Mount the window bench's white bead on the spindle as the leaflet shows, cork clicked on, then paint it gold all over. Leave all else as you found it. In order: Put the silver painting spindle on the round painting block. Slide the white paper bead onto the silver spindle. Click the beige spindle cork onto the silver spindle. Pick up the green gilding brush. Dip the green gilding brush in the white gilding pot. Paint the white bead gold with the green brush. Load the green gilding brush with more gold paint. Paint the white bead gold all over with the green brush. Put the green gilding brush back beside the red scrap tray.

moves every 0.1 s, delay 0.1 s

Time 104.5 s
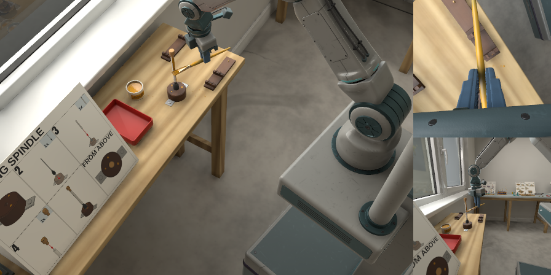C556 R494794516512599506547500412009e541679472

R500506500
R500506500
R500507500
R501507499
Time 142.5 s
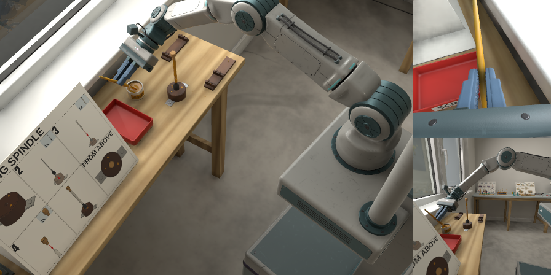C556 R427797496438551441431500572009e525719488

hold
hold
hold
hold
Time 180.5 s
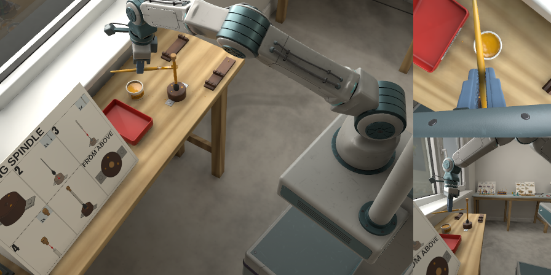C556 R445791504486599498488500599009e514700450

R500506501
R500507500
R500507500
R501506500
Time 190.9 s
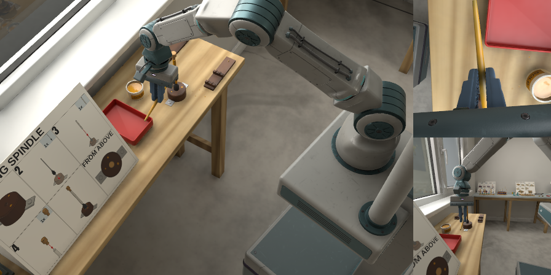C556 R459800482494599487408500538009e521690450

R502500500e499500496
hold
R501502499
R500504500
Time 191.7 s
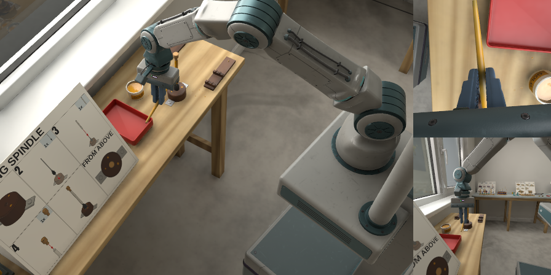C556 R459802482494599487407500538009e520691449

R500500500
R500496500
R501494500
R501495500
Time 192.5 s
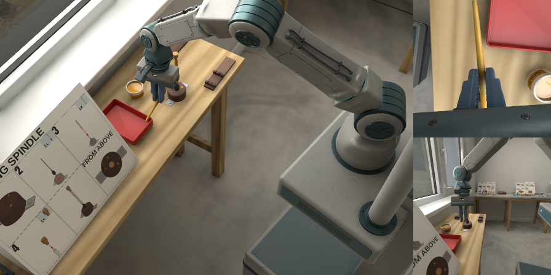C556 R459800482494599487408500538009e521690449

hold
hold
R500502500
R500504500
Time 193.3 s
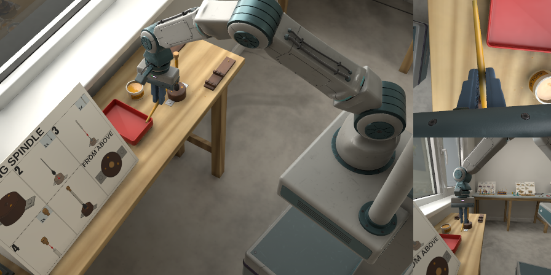C556 R459802482494599487408500538009e520691449

R500501500
R500497500
R500496501
R499498501
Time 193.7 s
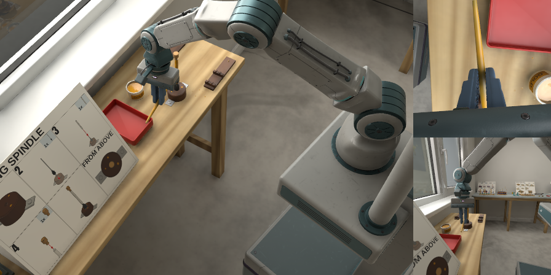C556 R459802482494599487408500538009e520691449

hold
R499500500
R499500501
R498500501
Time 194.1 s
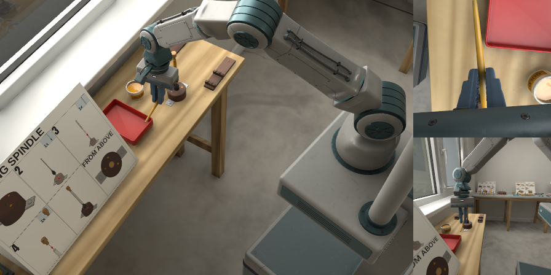C556 R458802483494599487408500538009e520691449

R498500501
R497499501
R491493506501502500500
R484486511501504499500
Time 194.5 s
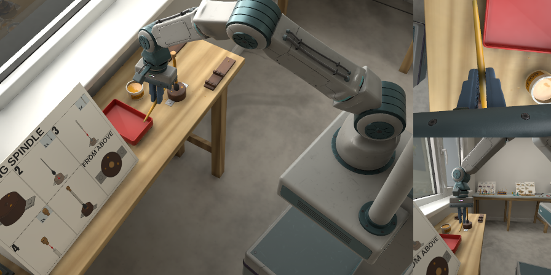C556 R456800484494599487408500539009e519692449

R478475517501506499500
R474466524501507500500
R474459527501507500500
R477458527500507500500
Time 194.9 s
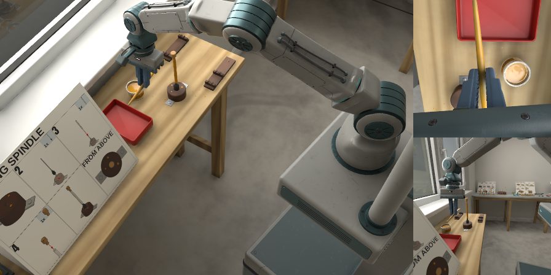C556 R446787493494599489412500548009e517697453

R480457527500507500500
R483458527501507500500
R487464525501507500500
R490472520501506500500
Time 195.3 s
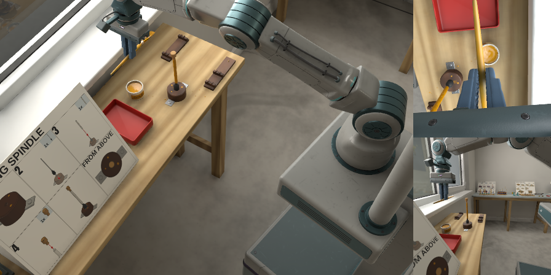C556 R438769504493599491418500557009e516704461

R495485511
R499495503500501500500
R500500500
hold
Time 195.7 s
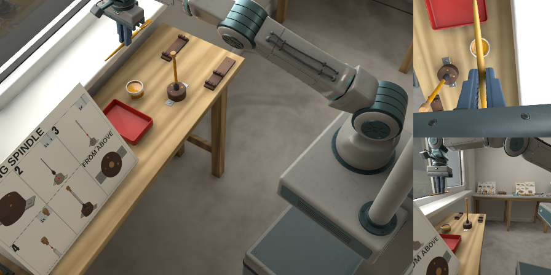C556 R437765507493599492419500559009e515708465

hold
R505499501500495500500
R510497503500490500500
R514496504500486500500
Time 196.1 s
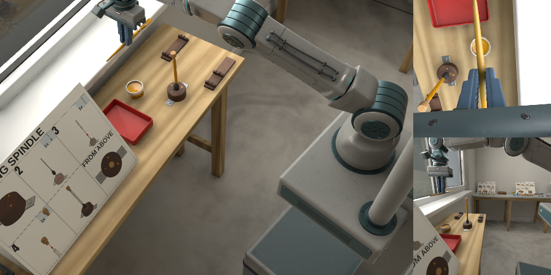C556 R439765508494599491415500553009e516706465

R517495505500483500500
R518496506500482499500
R519495506500482499500
R519496506500482500500
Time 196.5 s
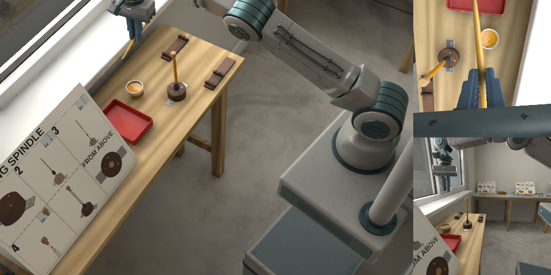C556 R446763510497599489405500530009e520700465

R519496505500482500500
R519496506501482500500
R518497506500482500500
R518497506500481500500
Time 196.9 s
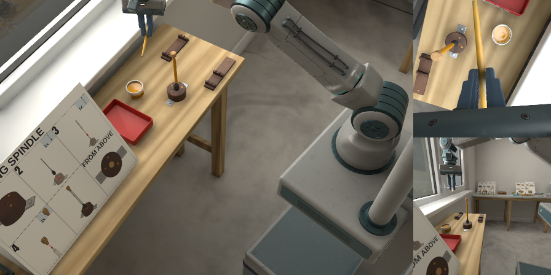C556 R454762512499599489400500503009e524693465

R519498506500481499500
R519498506500482499500
R518498506500482500500
R518499506500482500500
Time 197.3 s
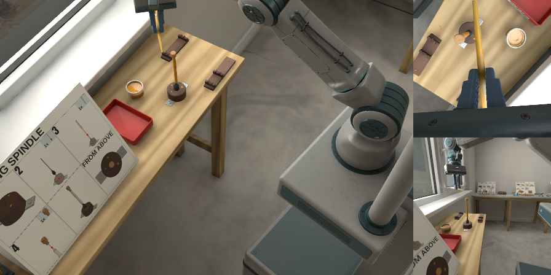C556 R462761515503599489403500475009e528689466

R518500506500482500500
R519501506501482500500
R519500506501482500500
R518500506500482500500
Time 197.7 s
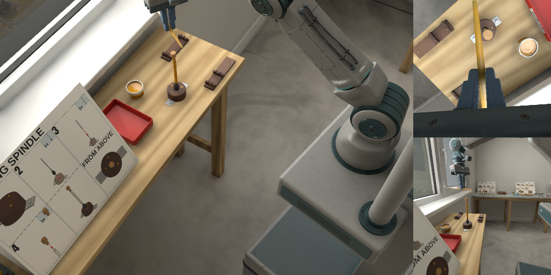C556 R470761517505599491413500450009e532684466

R518502507500482499500e507493500
R518503507500482499500e507493499
R518502506500482500500
R518502506500482500500
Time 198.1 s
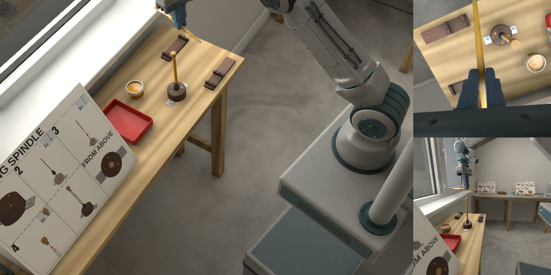C556 R478762520508599492430500428009e536681467

R519503507500482500500
R518504507500481500500
R518504506500481500500
R519504506501482500500
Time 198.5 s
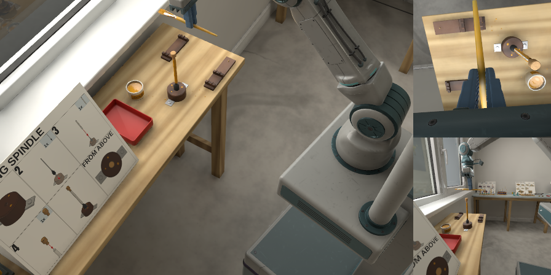C556 R486764523509599495453500412009e540677468

R517504506501483500500
R515503505500485499500
R511503505500488499500
R507502502500493500500
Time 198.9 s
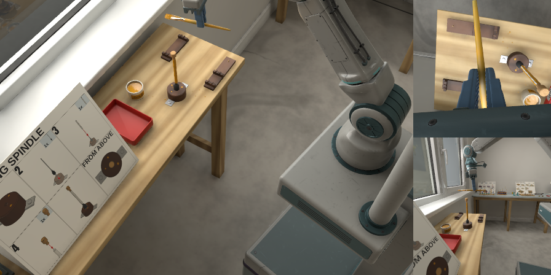C556 R492766525511599497474500404009e544675469

hold
hold
hold
R505505490500506500500
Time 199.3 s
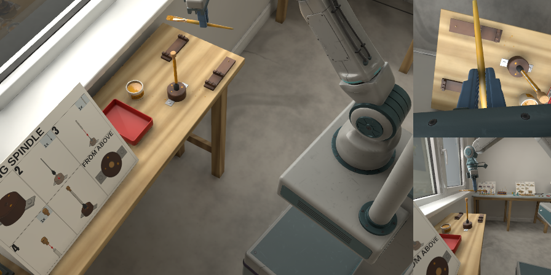C556 R493766525511599497476500403009e544674469

R509510478500512500500
R509514467500515499500
R507518461499517499500
R502521457499519499500
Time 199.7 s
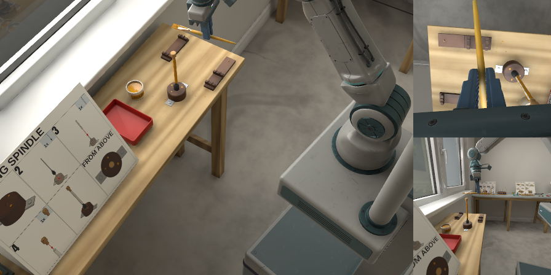C556 R496772513511599495456500410009e546670462

R498521455499520499500
R493517457499519499500
R490512462499519499500
R488508470499517499500
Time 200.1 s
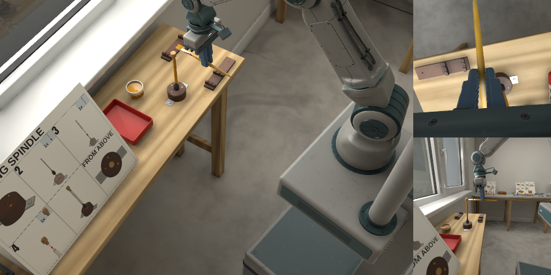C556 R494779495510599491432501427009e543669455

R489506477499513500500
R492503487499508500500
R496500495
R498500498
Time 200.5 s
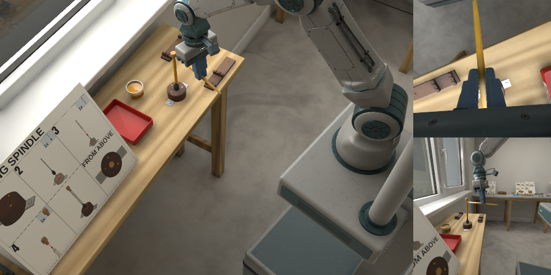C556 R490781488509599489423500437009e541670452

R498500498
R498500498
R498500499
R498500499
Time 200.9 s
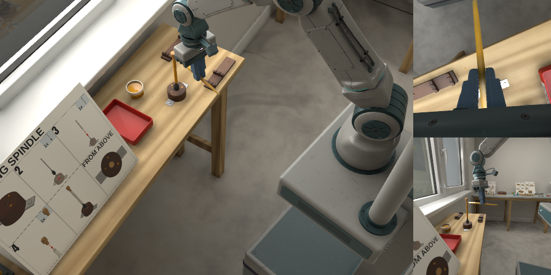C556 R490781487509599489423500436009e541670452

R498500498
hold
R499500499
R499500499
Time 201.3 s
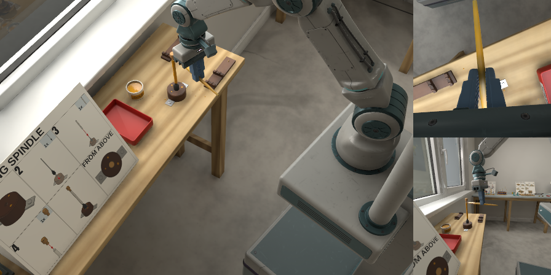C556 R489781487509599489423500436009e541670452

hold
hold
hold
R500502500
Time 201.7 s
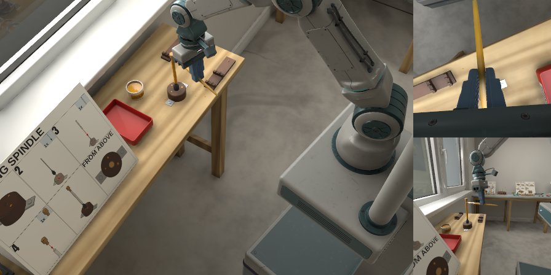C556 R489781487509599489423500436009e541670452

R499503500
R499503499
R499502499
R500500499
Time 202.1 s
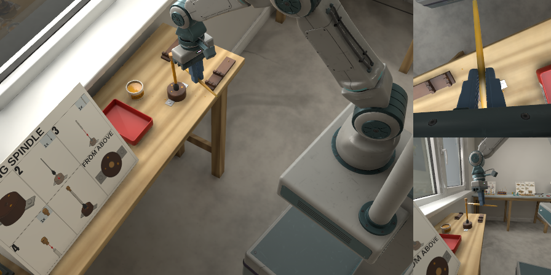C556 R488782486509599489423500436009e540671452

R500498500
R500496500
R500496500
R500497500
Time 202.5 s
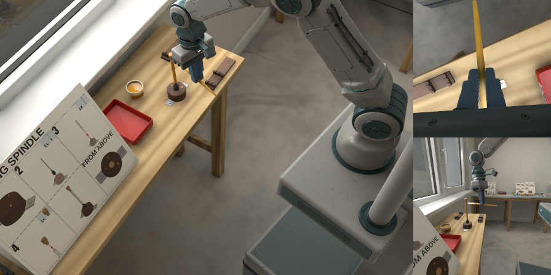C556 R488781486509599489423500436009e541670452

R500497500
R500499500
R500502501
R500505501
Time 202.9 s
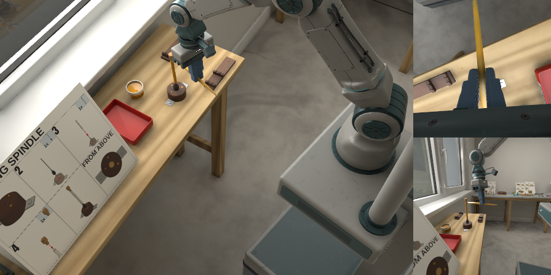C556 R488781486509599489423500436009e541670452

R500506500
R501506500
R501506500
R500507501
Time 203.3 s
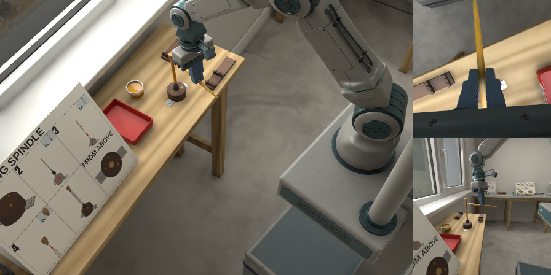C556 R488783486509599489423500436009e540671452

R500507500
R500506500
R501506500
R501507500
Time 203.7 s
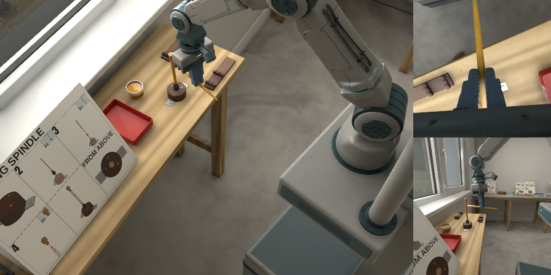C556 R488786486509599489423500436009e538672453

R500507500e496503498
R500507500
R500506500
R501506501
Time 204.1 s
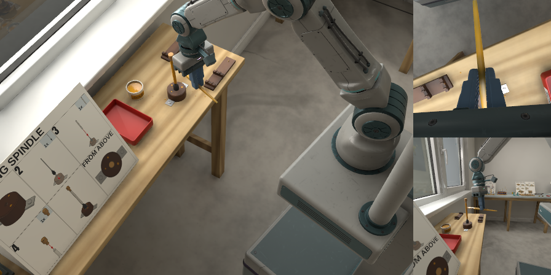C556 R488789486509599489423500436009e537674453

R501506501
R500507500
R500507500
R500507500
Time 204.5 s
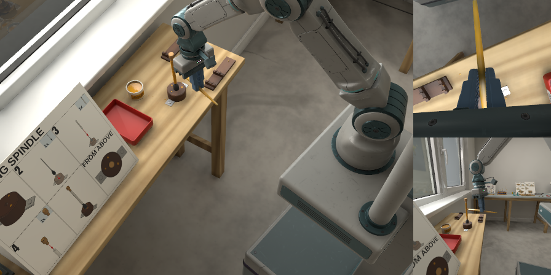C556 R489792487509599489423500436009e535675453

R501506500
R501506501
R500506501
R500507500
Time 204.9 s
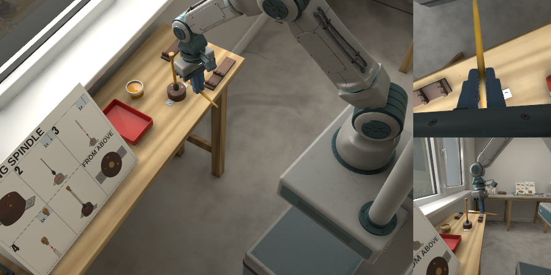C556 R489795487509599489423500436009e534676454

R500507500
R500507500
R500506501
R500506501
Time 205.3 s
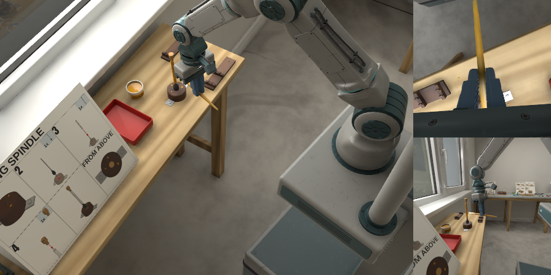C556 R489798487509599489423500436009e533678455

R501506500
R501507500
R501507500
R500507500
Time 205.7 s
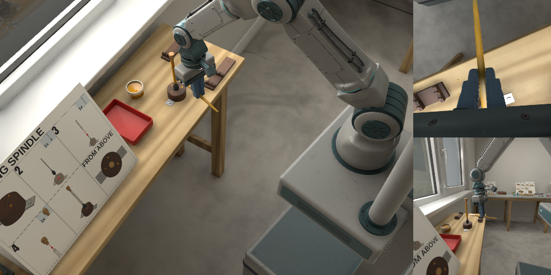C556 R489801487509599489423500436009e532679456

R500506500
hold
hold
R500500500
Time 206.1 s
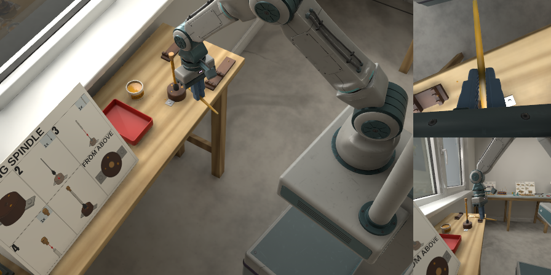C556 R489802487509599489423500436009e531680456

hold
hold
R500498500
R500496500
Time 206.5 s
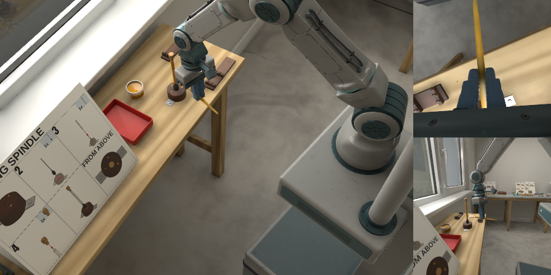C556 R489802487509599489423500436009e531680456

R500494500
R499493500
R499493500
R500494499
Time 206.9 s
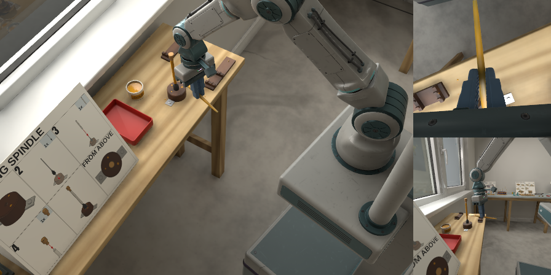C556 R489800487509599489423500436009e532679455

R500494499
R500494500
R500494500
R500496500
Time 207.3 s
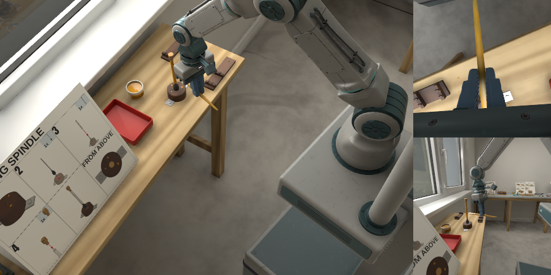C556 R489797487509599489423500436009e533677455

R500500500
R500504500
R500506500
R500507500
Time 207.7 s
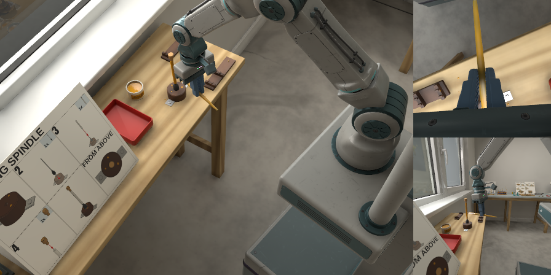C556 R489798487509599489423500436009e533678455

R500507500
R501507500
R501507500
R501507501
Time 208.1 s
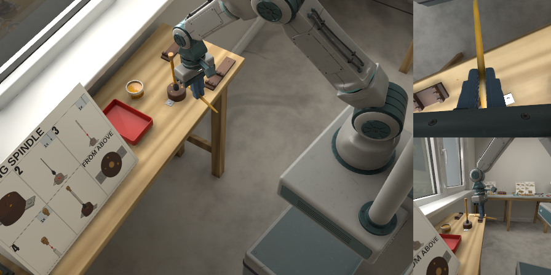C556 R489801487509599489423500436009e532679456

R500506501
R500506500
R500506500
R501505500
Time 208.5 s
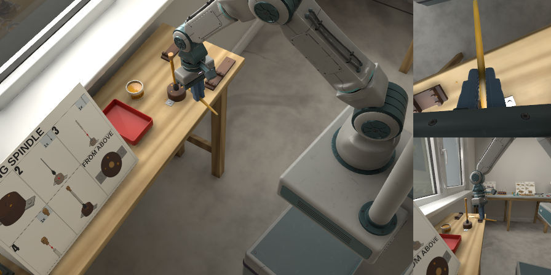C556 R489804487509599489423500436009e531681457

R500504500
R500504500
R500501501
R500498500
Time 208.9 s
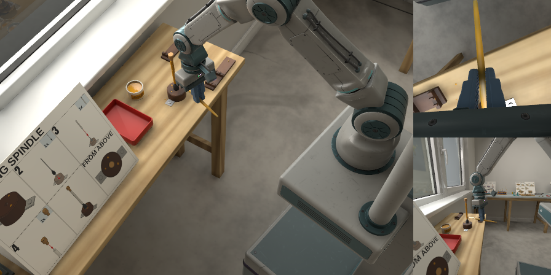C556 R489805487509599489423500436009e530682457

R500496500
R500496500
R500499500
R500502500
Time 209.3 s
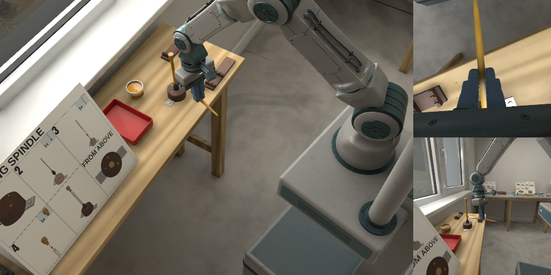C556 R489804487509599489423500436009e530681457

R501504500
R501504500
hold
R500500501
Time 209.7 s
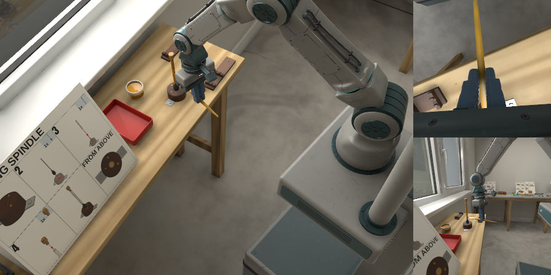C556 R489806487509599489423500436009e530682457

hold
R501500501
R501500501
hold
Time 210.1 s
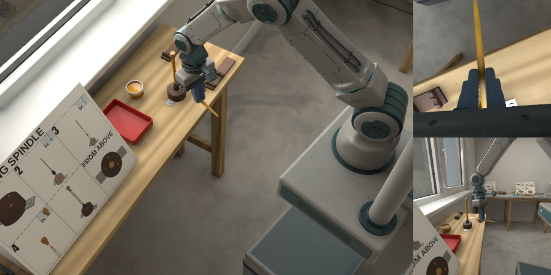C556 R489806487509599489423500436009e530682457

R501500501
R502498502
R506492507500498500500
R510484513500495500500
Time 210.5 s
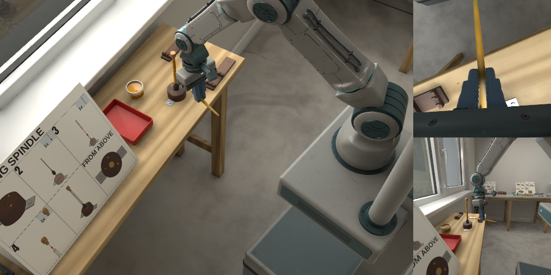C556 R490804489509599489424500435009e531681458

R514474521500491501500
R516465527501488501500
R514461531501486500500
R510461533501485500500
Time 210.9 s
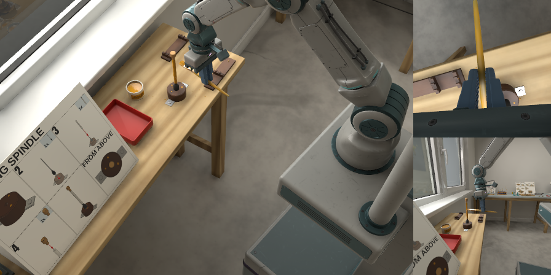C556 R496791499510599492435500424009e540674460

R506462535501484500500
R503462535501484500500
R498463534500483500500
R493465533500483501500
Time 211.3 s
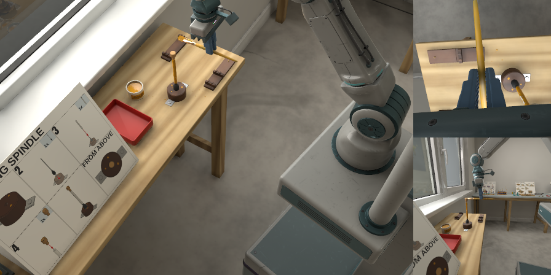C556 R498774514511599495456500410009e546671464

R492473527501485501500
R493481520501489501500
R495490510500494500500
R498497504500498500500
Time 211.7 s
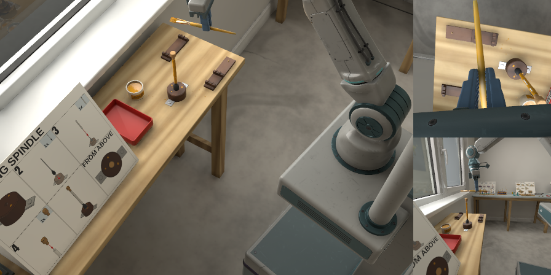C556 R495765523510599497471500404009e546673468

hold
hold
R503506489500505500500
R506512478500511500500
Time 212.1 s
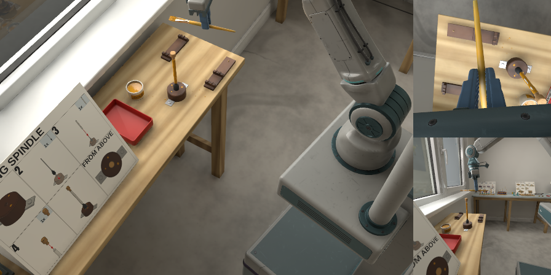C556 R495766522510599496469500405009e546672467

R506517468500515499500e498493483
R504520464499517499500e496494482
R500524459499518499500
R496523457499518499500
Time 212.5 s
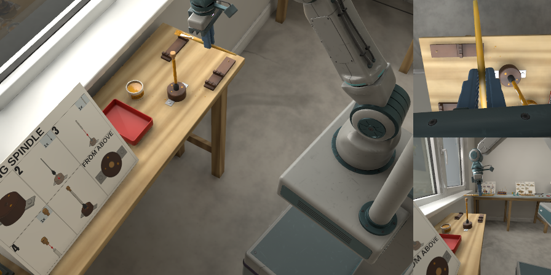C556 R497775507510599494447500415009e545670460

R492519460499518499500
R489514465499517499500
R488509472499515500500
R489506478499513500500
